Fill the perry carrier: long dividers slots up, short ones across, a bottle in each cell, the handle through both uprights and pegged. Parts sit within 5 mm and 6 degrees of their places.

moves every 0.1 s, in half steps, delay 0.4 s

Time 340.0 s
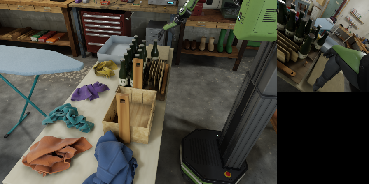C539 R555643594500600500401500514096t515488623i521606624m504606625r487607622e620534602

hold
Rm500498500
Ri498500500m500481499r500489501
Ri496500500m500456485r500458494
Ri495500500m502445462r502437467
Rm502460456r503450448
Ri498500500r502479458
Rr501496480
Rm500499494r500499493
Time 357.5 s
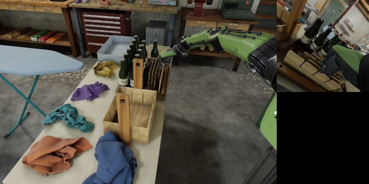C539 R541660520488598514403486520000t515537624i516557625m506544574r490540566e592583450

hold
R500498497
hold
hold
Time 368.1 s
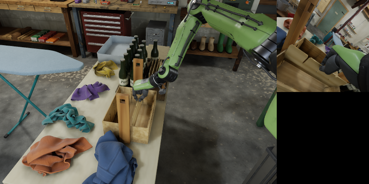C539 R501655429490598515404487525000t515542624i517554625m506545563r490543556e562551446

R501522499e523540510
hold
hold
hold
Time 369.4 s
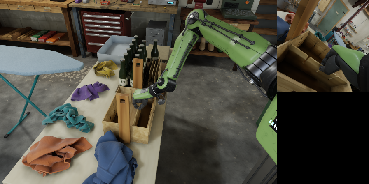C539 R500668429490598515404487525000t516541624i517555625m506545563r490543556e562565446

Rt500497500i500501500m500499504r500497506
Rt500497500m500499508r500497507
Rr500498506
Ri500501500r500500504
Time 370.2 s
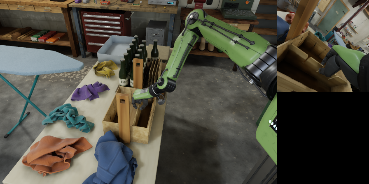C539 R500668429490598515404487525003t515534624i516560625m507543570r490540563e562565446

R500466500e500466500
R501462499e500462500
R501470499e500470500
Re500486500
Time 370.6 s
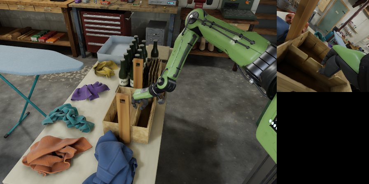C539 R500667429490598515404487525003t515534624i516561625m507543573r490541566e562564446

hold
hold
R500500500
R500498500
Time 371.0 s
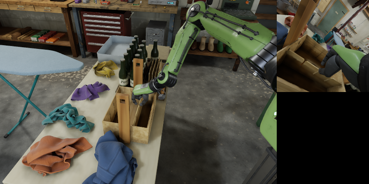C539 R500661429490598515404487525003t515534624i516561625m507543574r490540566e562558446

R496496502t500502501i500497501
R482492514501496501500t500504499i500496499
R466486526504492501500t500499500i500499500
R451480537506490503500t501505499i501494498
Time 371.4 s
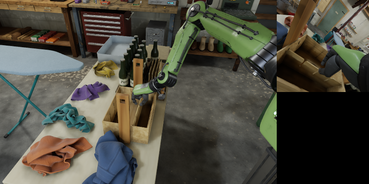C539 R500661429490598515404487525003t515534624i516561625m507543574r490540566e562558446

R440472546507488504500t501512497i502487496m500500498r500500497
R432464555510484504500t500498501i500501501m500500499r500500499
R431456562510482504500t499496501i499505502m500500501r500500501
R434452567510482504500
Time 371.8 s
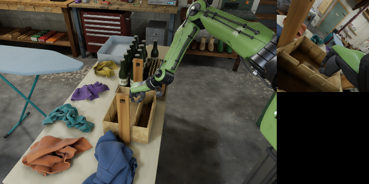C539 R495659433489598516403485521000t515536624i516558625m507544574r490540566e562557446

R440448570511482502500
R447446574511482499500
R455442578510484498500
R469444582507486498500
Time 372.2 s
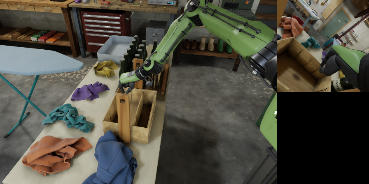C539 R481651445485597521402482509000t515536624i516557625m507543574r490540565e559553444

R485446589507488498500
R502454593504492498500
R519460595503496497500
R533470594
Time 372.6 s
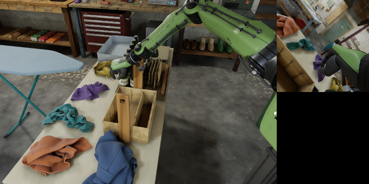C539 R470640461482595526402482495000t515536624i516557626m507543574r490540566e557550443

R543474593501502499500
R553480591500506500500
R560484586500508500500
R565490583501508499500
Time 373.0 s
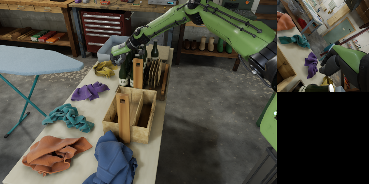C539 R471630481482595527402484489000t515536624i516557626m507544574r490540566e559551444

R569494578503510497500
R573500574504510498500
R577508569504512498500
R581520565505514497500
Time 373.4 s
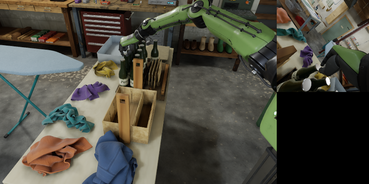C539 R482626500483595527401484493000t515536624i516557626m507544574r490540566e564555446

R582530558505514497500
R583540548505514494500
R582548541505514494500
R581554535507514493500
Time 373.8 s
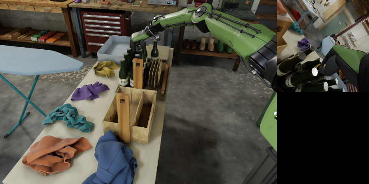C539 R498627516486594531401486500000t515536624i516557626m507544574r490540566e569561449

R578556530508514494500
R569550525508514494500
R558542517505512494500
R542532510504508496500
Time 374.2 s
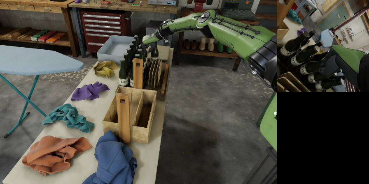C539 R516636526493593535401489510000t515536624i516557626m507544574r490540566e576567450

R530524505504506498500
R519514503
R511508502501502499500
R506504503
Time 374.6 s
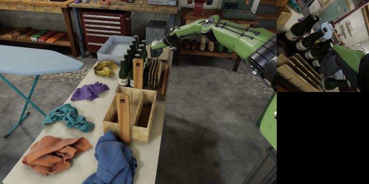C539 R529646531500592539402492518000t515536624i516557626m507544574r490540566e582573451

hold
hold
hold
R499496499
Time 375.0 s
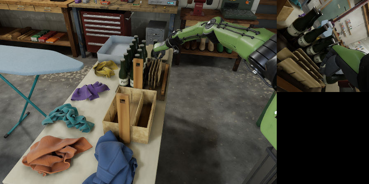C539 R533649532502591541402493520000t515536624i516557626m507544574r490540566e585574451

R496496499500502500500
hold
hold
R499498499
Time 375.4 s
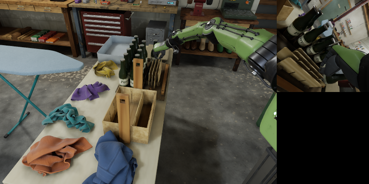C539 R533649532502591541402493520000t515536624i516557626m507544574r490540566e585575451

hold
hold
hold
R501504499
R501516499e500514500
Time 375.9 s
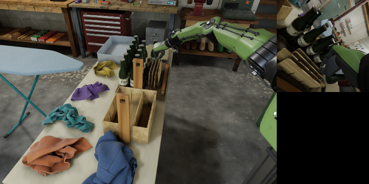C539 R533649532502591541402493521000t515536624i516557626m507544574r490540566e584574451

R500534500e500532500
R500548500e500546500
R499556501e503550500
R499556501e503550500
R500550500e501548501
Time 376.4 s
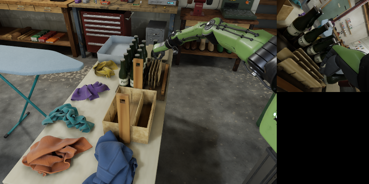C539 R533651532502591541402493521000t515536624i516557626m507544574r490540566e584575451

R499542501e497544500
R499528501e494536500
R499512501
hold
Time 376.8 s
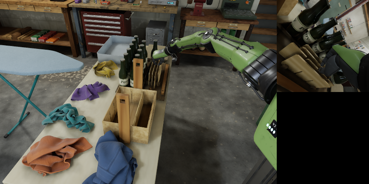C539 R533662532502591542403493521000t515536624i516557626m507544574r490540566e585586451

hold
hold
hold
Rt500504500i500495500
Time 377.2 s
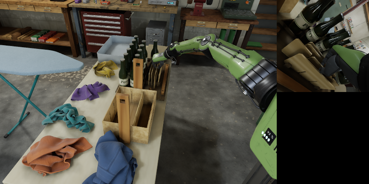C539 R532667532502591541402493521000t515536624i516557626m507544574r490540566e584593451

hold
Rt500504500i501494499
Rt500501500
Rt501512496i502486495m500500498r500500498
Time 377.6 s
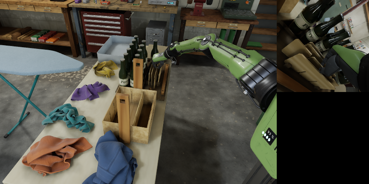C539 R533667532502591541402493521000t515536624i516557626m507544574r490540566e584592451

Rt503522490i504477489m500500497r500500497
Rt504528487i506473486m500500497
Rm500500497r500500497
Ri505473486m500500497r500500497
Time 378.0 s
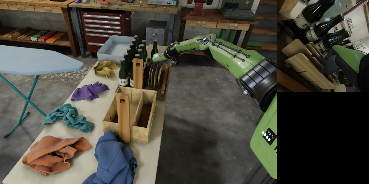C539 R533667532502591541403493521000t515538625i516554626m507544574r490540566e584593451

Rm500500497
Rm500500497r500500497
hold
R500492500m500500497r500501497e500492500
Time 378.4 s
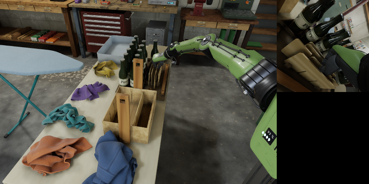C539 R533667532502591541403493521000t515539624i517552625m507544570r490541562e584593451

R500480500e500480500
R501464499m500500497r500501498e500466500
R501452499e497454500
R501442499e496448499
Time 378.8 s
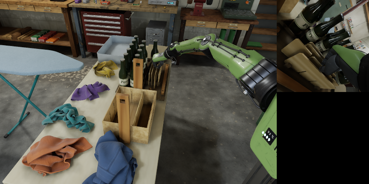C539 R533667532502591541403493521000t515540624i517552625m507544567r490541559e584593451

R500442497m500501499r500501499e494448500
R500446497e496450499
R501452496e497452500
R501450496e499454499
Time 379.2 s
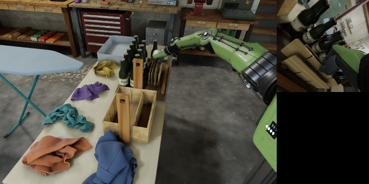C539 R533659533502591541403493521000t515540624i517552625m507544564r490542557e584586451

R501450496e497454500
R501450496503500500500e497454500
R501452496e500454500
R501452496e500454500
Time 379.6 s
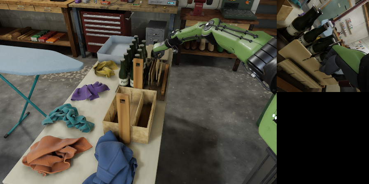C539 R532648533502592540402493521000t515540624i517552625m507545563r490543556e584576451

R501452496e500454500
R501456496e501456501
R501468496e503464500
R501484499
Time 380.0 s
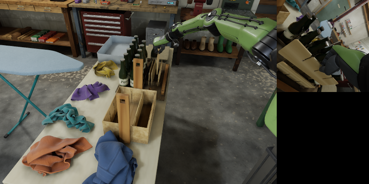C539 R532638533502591541402494520000t515540624i517552625m507545563r490543556e584566451

Rt505527487
hold
hold
hold
